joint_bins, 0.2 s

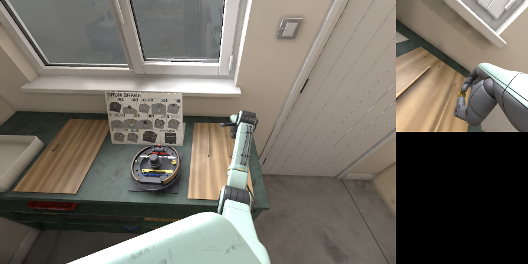R joints -55 36 72 6 -71 -10, 465 618 73, 0 1 -100, 43 90 1, 7, tips 23 37 128, 24 73 130, 8 53 78, -14 50 69. Torso joints 625. Base. Head 70 48. Camera 58 74 804, 23 63 -74, 94 -34 0

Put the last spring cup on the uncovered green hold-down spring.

116 121 159 121 104 140 0 128 128 128 128 128 128 128 128 128 128 128 128 128 128 128 128 128 128
